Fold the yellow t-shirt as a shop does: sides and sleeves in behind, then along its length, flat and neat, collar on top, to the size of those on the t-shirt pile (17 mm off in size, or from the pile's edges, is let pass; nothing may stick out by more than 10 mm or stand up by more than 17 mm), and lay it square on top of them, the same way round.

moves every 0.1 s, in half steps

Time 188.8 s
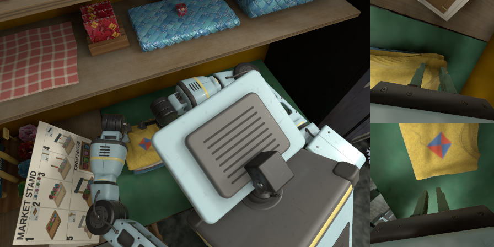C559 R475708355498600506464494593020e546658387 L425725370489595528466470589030e435683278

hold
L499504502500500500496
hold
L499504502502500501496
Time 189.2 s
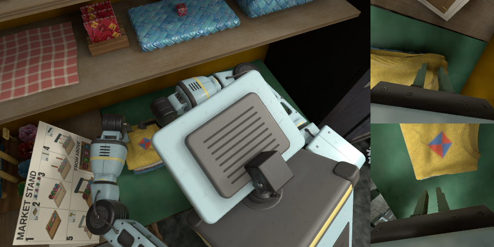C559 R475708355498600506464494593020e546658387 L425726370489595528466470589023e436683278

hold
L499504502500500500496
hold
L499502502500500500496
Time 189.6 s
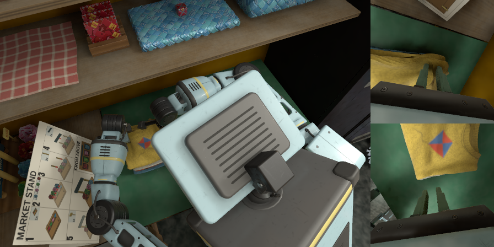C559 R475708355498600506464494593020e546658387 L425726370489595528466470589015e436683278

hold
L499502502502500501496
hold
L499502502500500500497
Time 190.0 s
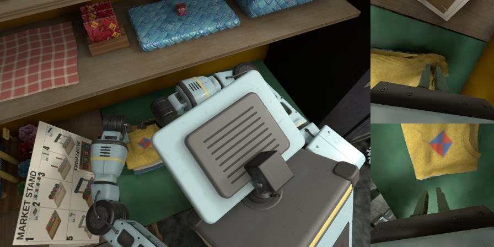C559 R475708355498600506464494593020e546658387 L424726370489595529466469589007e435684277

hold
L500500500
hold
hold
L499502502500500500538
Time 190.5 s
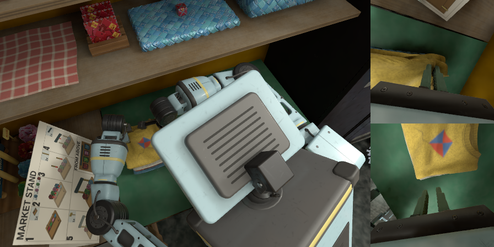C559 R475708355498600506464494593020e546658387 L424726370489595528466469589007e435683277

hold
L500500500
hold
hold
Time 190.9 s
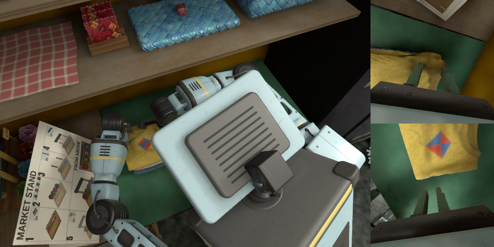C559 R475708355498600506464494593020e546658387 L424725370489595529466469589045e435683278

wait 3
L502506497
L504506495
L502506494
L502506494
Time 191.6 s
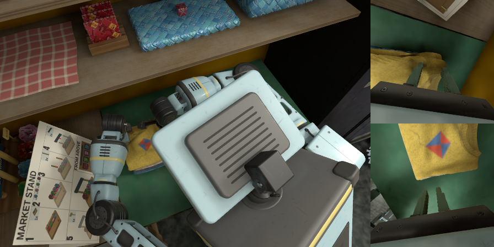C559 R475708355498600506464494593020e546658387 L425725370489595529466469589045e435683277

L505506494
L506504492
L506504492e493498489
Re500494500 L506504492
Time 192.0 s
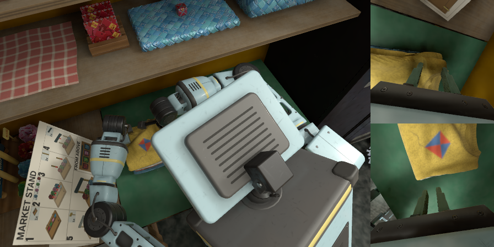C559 R475708355498600506464494593020e546658387 L426725368489595529466469589045e434683276

L506504492
L505504494
L504504495
hold
